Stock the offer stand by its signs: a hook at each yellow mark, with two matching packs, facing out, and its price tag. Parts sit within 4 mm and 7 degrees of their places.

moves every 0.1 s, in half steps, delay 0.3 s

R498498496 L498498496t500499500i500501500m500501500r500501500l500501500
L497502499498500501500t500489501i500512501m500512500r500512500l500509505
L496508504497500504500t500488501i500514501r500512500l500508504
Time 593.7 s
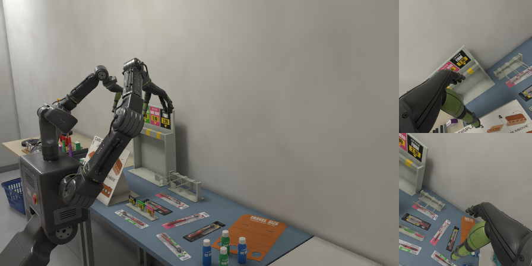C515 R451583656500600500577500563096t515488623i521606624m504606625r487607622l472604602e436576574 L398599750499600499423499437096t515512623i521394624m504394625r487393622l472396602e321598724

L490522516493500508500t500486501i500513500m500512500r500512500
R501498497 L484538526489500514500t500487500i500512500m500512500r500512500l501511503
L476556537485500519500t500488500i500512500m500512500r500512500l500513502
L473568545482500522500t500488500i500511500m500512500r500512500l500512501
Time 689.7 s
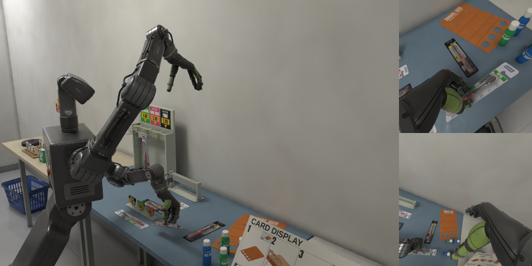C515 R483553623500600500589500545096t515488623i521606624m504606625r487607622l472604602e450545547 L463696622482582445424453455017t514470625i522438626m504438625r487440622l473442609e397668686

L498478589458478474500
L496478594465474471500
L494478599473472469500
L490480604477470467500
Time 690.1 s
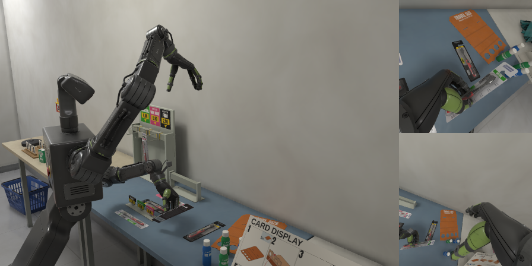C515 R483553624500600500589500545096t515488623i521606624m504606625r487607622l472604602e450545547 L464690636497555416424444466017t514470625i521437626m504438625r487440622l473442609e378672696

L483482612482466464500
L476484617489462465500
L467486624494458467500
L456492625498456470500
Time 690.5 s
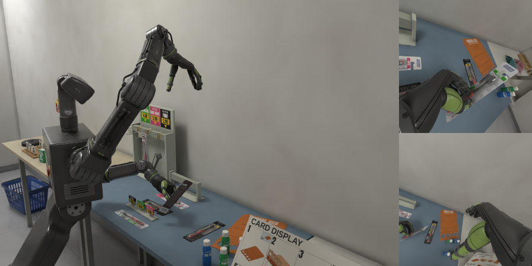C515 R482553624500600500589500545096t515488623i521606624m504606625r487607622l472604602e451545547 L464685658526532409420455461017t515470625i521437626m504438625r487440622l473442609e356673701

L444496625501454475500
L435498620505454479500
L430500614509454482500
L424502612510454484500
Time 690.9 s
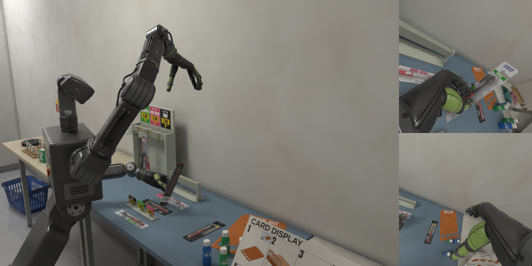C515 R482553624500600500589500545096t515488623i521606624m504606625r487607622l472604602e451545547 L458682686559517421426472439017t515470625i521438626m504438625r487440622l473442609e336671699

L417502607509454487500
L411502603511454490500
L408502598512454492500
L405502595512454494500
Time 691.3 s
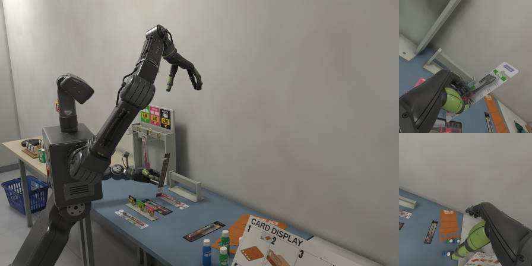C515 R482553624500600500589500545096t515488623i521606624m504606625r487607622l472604602e451545548 L444682714584512447448486416017t515470625i521438626m504438625r487440622l473442609e321670691

L404500593512454494500
L404500593511454495500
L407502592510454497500
L409502595510454497500
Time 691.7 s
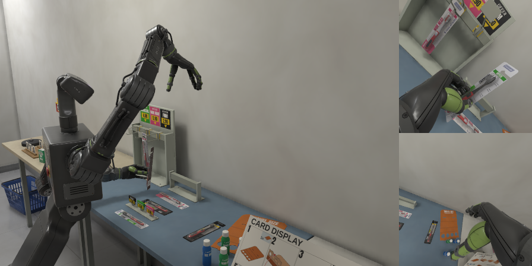C515 R482553624500600500589500545096t515488623i521606624m504606625r487607622l472604602e451545548 L424682738597510480480497402017t515470625i521438626m504438625r487440622l473442609e316675674

L411502599510456497500
L415502599507456496500
L419500601507454496500
L420500603507454496500
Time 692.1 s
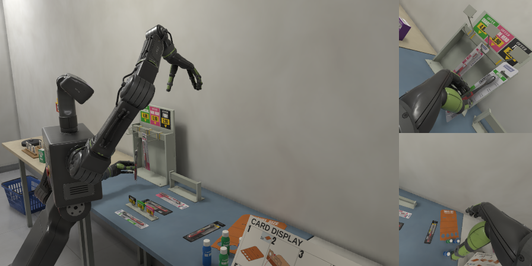C515 R482553624500600500589500545096t515488623i521606624m504606625r487607622l472604602e451545548 L402683761598508515515505401017t515470625i521438626m504438625r487440622l473442609e322681664

L425496605505456497500
L437492606503458496500
L465488599504466494500
L499488586504476494500
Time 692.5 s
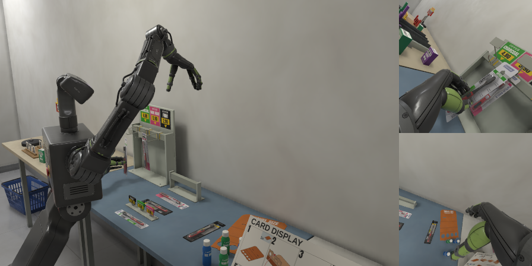C515 R482553624501600500589500545096t515488623i521606624m504606625r487607622l472604602e451545548 L383683785588504547547511412017t515470625i521438626m504438625r487440622l473442609e336685667

L534488572504486494500
L556488561504494496500
L564490555
L557492547502500499500
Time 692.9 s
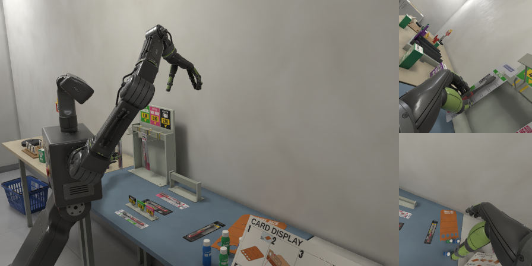C515 R482553624501600500589500545096t515488623i521606624m504606625r487607622l472604602e451545548 L373682807573500568567511427017t515470625i521438626m504438625r487440622l473442609e357684682

L540492531
L524492517
L509494504500500500500
L502494499
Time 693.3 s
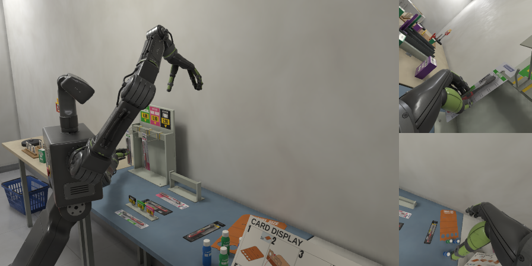C515 R483553624500600500589500545096t515488623i521606624m504606625r487607622l472604602e451545547 L385680820572496570569511429017t515470625i521438626m504438625r487440622l473442609e375673696

hold
hold
hold
hold
